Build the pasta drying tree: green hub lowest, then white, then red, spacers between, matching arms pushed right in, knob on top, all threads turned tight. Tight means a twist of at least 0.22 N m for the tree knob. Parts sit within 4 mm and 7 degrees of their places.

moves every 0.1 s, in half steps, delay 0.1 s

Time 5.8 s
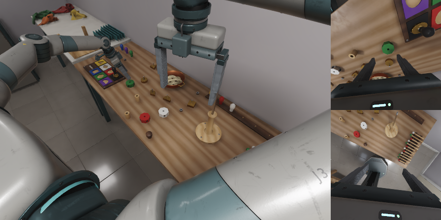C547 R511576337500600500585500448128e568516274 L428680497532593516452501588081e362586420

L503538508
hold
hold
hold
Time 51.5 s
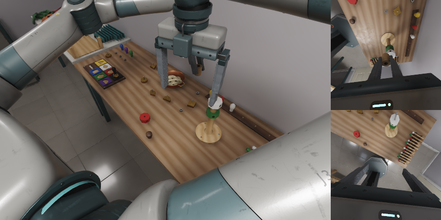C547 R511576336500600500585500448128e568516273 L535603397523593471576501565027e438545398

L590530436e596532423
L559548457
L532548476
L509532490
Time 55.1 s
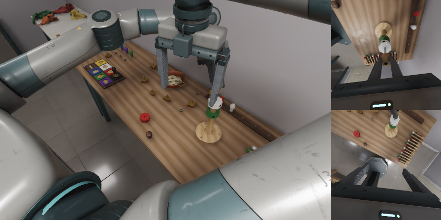C547 R512576336500600500585500448128e568516273 L550618387524593471576500565027e449555391

L496536499
L496560499
L496570499e506542498
L495562498e505532496
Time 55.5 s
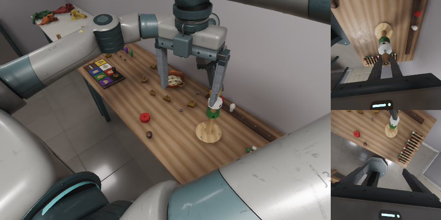C547 R511576336500600500585500448128e568516273 L550625387524593471576500565027e449560392

L495544498e507524495
L495524498
hold
hold
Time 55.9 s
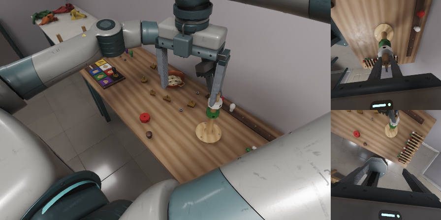C547 R512576336500600500585500448128e568515273 L550631387524593471576500565027e449562392

hold
hold
L496498499500500500517
hold
L496496499
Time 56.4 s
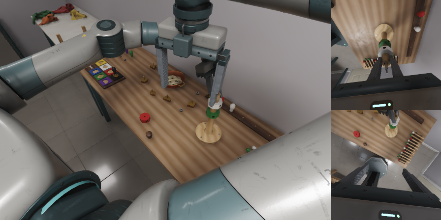C547 R511576336500600500585500448128e568515274 L550632387524593471576500565044e449562392

hold
L491492503
L480486516
L460474531
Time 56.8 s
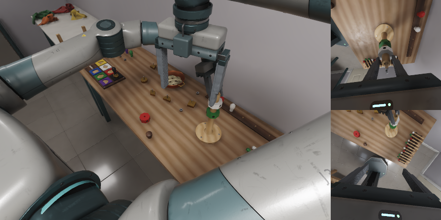C547 R512576336500600500585500448128e568515274 L549631387524593471576500565044e448562393

L433460545503500501500
L404444552505500502500
L377432548508500505500e398438566
L357426541510502509500e386426562
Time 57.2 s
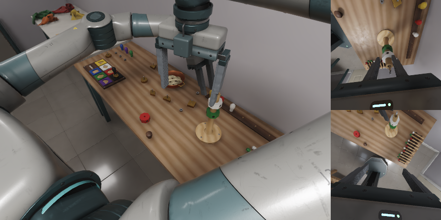C547 R511576336500600500585500448128e568515274 L534622396523594474576499565044e436555402

L348424531510502511500e381420553
R492504503 L345422524511500513500e378422544
R488520513 L341424519513500512500e379422535
R477542532498504501500 L340424517514500514500e379424524
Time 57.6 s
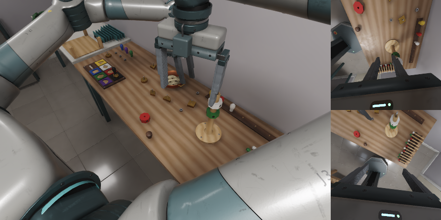C547 R511577336500600500585500448128e568516274 L513611400518596480576499565044e415542410

R464568553496510501500 L340424515514500514500e381428517
R450590573495520504500 L339424513514500514500e382430509
R442610587493528505500 L341424513514500514500
R435618596494536506500 L340424511514500514500
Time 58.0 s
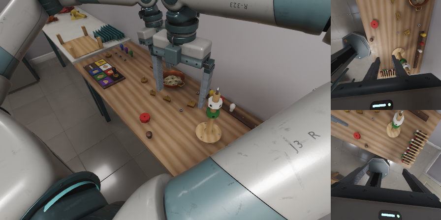C547 R505590347498600497580500440128e565519288 L488600402512599489576499565044e394530412

R432624599492540507500e460550631 L340422511514502514500
R430624600493546509490e454554627 L340422511512500515500
R428624602491550512500 L342422510511500513500
R428624602492554513486 L351426511510500511500
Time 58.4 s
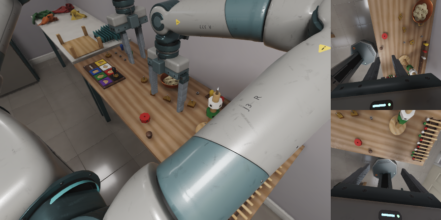C547 R494610363492599493564499423118e558527309 L462587405505600496576499565044e374521411

R429624604493558515500 L364432511508500510500
R431624604495560515486e454590595 L389442510505500509500e414482480
R432624605495560517500e453592587 L415456507
R432626605498560518492e452594579 L446470504
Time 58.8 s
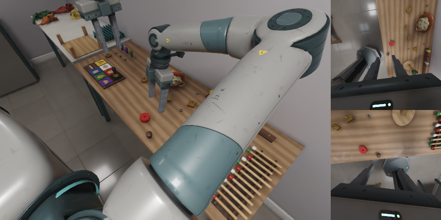C547 R482630380482598492536499407090e550541325 L443578407501600500576499565044e357518407

R432626605498558518500
R434628605500556517500
R435628604502552516500
R437630603503548514500
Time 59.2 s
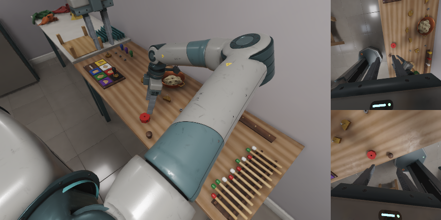C547 R470654399470595498503499400082e542557337 L439576407500600500576500565044e355518407

R440632600505546513500
R447632589504540511500
R456628573505532509500
R470612551505524507500e448592521 L501498496
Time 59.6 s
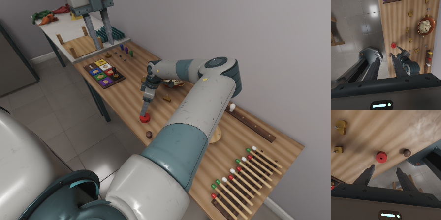C547 R462672412465593505484499401082e531576345 L439576407500600500576500565044e355518407

R485586529
R494556513
R499528504
R500512500
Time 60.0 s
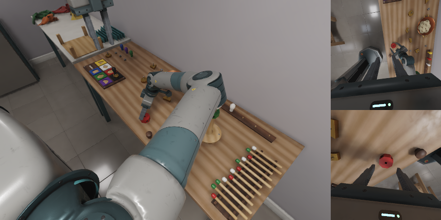C547 R460684416464593508478500402082e526584346 L439576407500600500576500565044e355517407

R501502497
hold
hold
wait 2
L502498495
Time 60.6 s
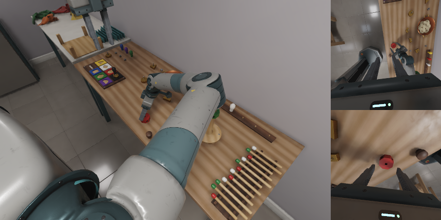C547 R460685416464593508478500403082e526585346 L439576407500600500576500565044e355517407

R501496497 L506498494
hold
hold
hold
hold
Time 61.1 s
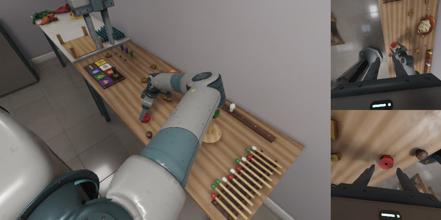C547 R460685416464593508478500403082e526584346 L440576407500600500576500565044e355517407

R501510497 L501498496
R501524497500502500500
R501542497
R501550497
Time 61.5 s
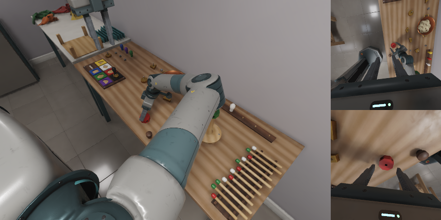C547 R460689416464593508477500403082e526587346 L440576407500600500576500565044e355517407

R501546497
R501536497
R501520497
R501510497
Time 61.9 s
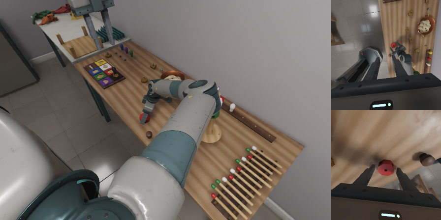C547 R460695416464593508477500403082e524592346 L440576407500600500576500565044e355517407

hold
R501500497500500500460
R501498497500500500460
R501496497500500500460
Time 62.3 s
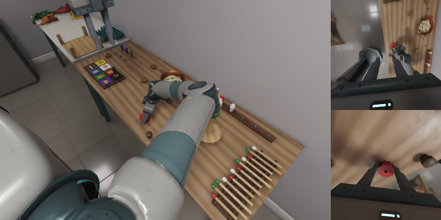C547 R460695416464593508477500403057e524593346 L440576407500600500576500565044e355517407

R501496497500500500490
R501496497500500500490
R499498498500500500490
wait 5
R502478495
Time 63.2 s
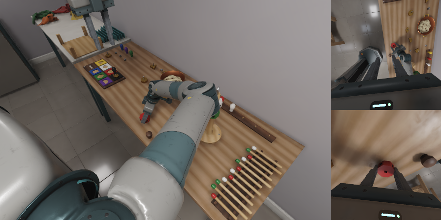C547 R460695416464593508477500403057e523593346 L440576407500600500576500565044e355517407

R507456495
R522420490502504499500
R539394484500508500500
R562370478501512502500e573400474
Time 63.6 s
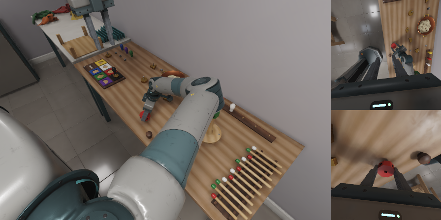C547 R463686416464593510475500403057e529585345 L440576407500600500576500565044e355517407

R579360472499514503500
R592356467498516501500
R599356462498518501500
R603358461498518501500
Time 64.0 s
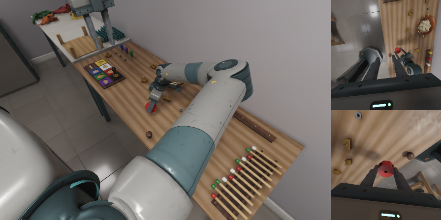C547 R478661410465593513465500406057e543567337 L440576407500600500576500565044e355518407

R607360459500518500500
R609360461500518500500
R610362463500520500500e565418415
R614364461498520501500e558422413
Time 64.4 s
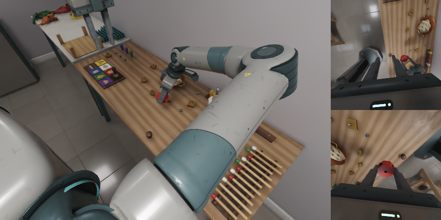C547 R494641405466593517457501410057e556552323 L440576407500600500576500565044e355518407

R613366459498520501500
R615368459498520501500
R617372458500522500500
R625378457500524500500
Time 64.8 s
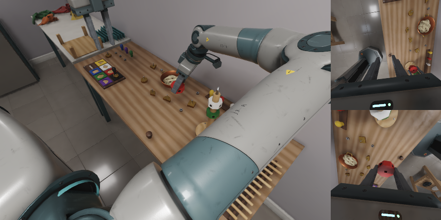C547 R515618399469593521445500416057e564540308 L440576407500600500576500565044e355517407

R631390455500526500500e534456411
R637412455500530500500
R636442453499532498500
R627484456499532498500
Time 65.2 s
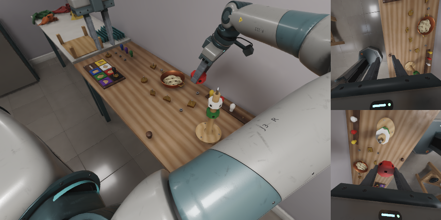C547 R534605393472593525434500425057e570534292 L440576407500600500576500565044e355518407

R608518463499530498500
R574540475500520500500 L499498498
R540546486500512500500
R517534494
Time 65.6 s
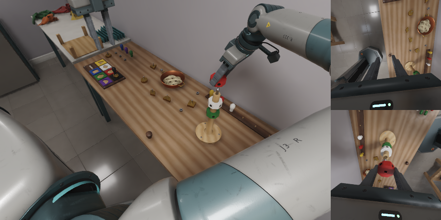C547 R549609388475593528425500434057e575538285 L440576407500600500576500565044e355517407

R503518497
hold
hold
hold
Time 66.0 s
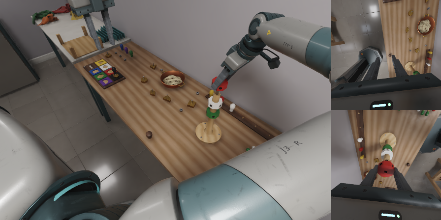C547 R549612388476593528424500435057e575539284 L440576407500600500576500565044e355517407

hold
hold
R497498499
R496498499
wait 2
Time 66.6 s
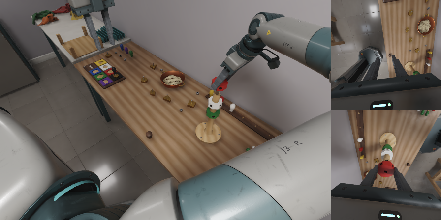C547 R549612388476593528424500435057e575539284 L440576407500600500576500565044e355517407

R497498499
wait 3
R500500500
R500504500
R500508500
R499510498
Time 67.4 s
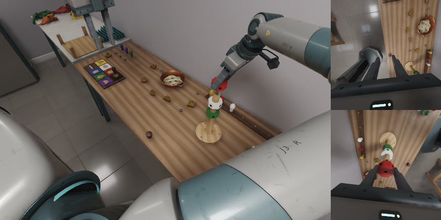C547 R549613388476593528424500435057e575539285 L440576407500600500576500565044e355517407

R499510498
R499512496e497500510
R497512499e497500510
R497512499e497502510
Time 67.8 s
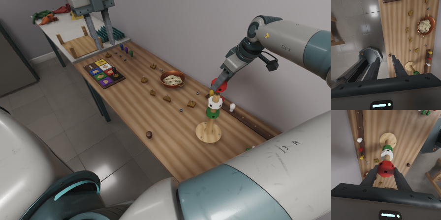C547 R549615388476593528424500435057e575539285 L440576407500600500576500565044e355517407

R497510499e499508509
R499512496
R499510498
R499512498
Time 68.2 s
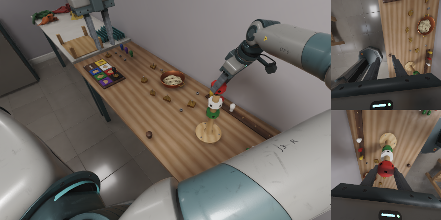C547 R549617388476593528424500435057e575540285 L440576407500600500576500565044e355518407

R499512498
R497512499
R497512499
R497512499
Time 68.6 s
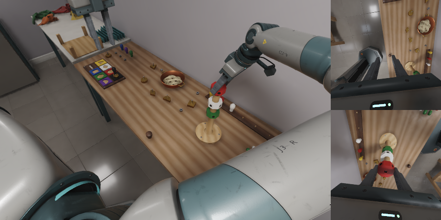C547 R549619388476593528424500435057e575541286 L440576407500600500576500565044e355518407

R497512499
R497512499
R497512499
hold
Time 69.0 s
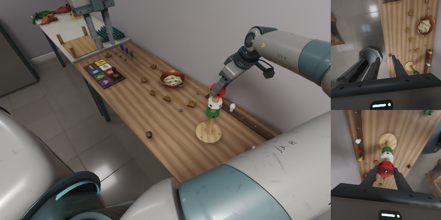C547 R549622388476593528424500435057e575543286 L440576407500600500576500565044e355518407

R497504499
hold
hold
R497500499500500500515
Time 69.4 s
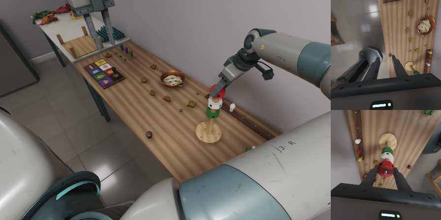C547 R549622388476593528424500435058e576543286 L440576407500600500576500565044e355518407

R497498499
hold
hold
R505492490
R517486477
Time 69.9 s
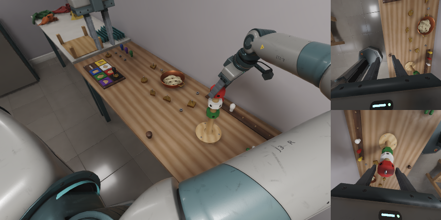C547 R549622389476593528424500435072e576543286 L440576407500600500576500565044e355518407

R533482456499510498500
R553482434497526497500
R566492417494550496500e515476418
R573506408492574496500e512474415
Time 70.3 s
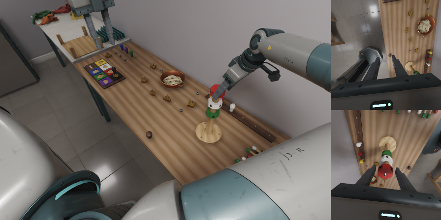C547 R556620380480593530417500444072e578541276 L440576407500600500576500565044e355518407

R572522406488594496500e512488421
R566534410486604497500e512508434
R561542416487608498494e512522451
R556544420487610500500e512532464
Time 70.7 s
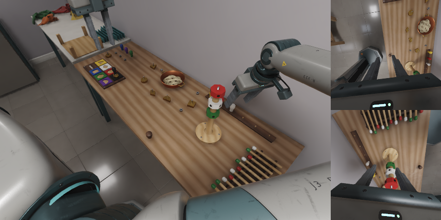C547 R567624367496595530401500487071e580541263 L440576406500600500576500565044e355518407

R551546424488612502490
R546548426486612503500
R541552430487612505483e506530500
R534556435488612507500e508538504
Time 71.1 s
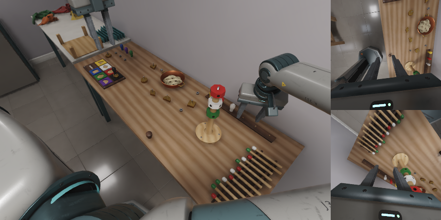C547 R575632355510597521412499547043e582545260 L440576406500600500576500565044e355517407

R529562439491612510488e507540508
R526566442493612509500e506534506
R524574442493610511493e505532509
R523580445496610512500e505538509
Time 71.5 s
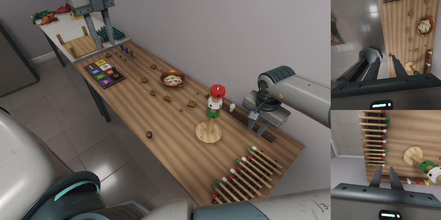C547 R581644344513599506463500593020e583551260 L440576407500600500576500565044e355517407

R520586448498610513500e506542504
R518590451500612513500e506542498
R518598451502612512500e507564491
R519604453504612511500e507572478
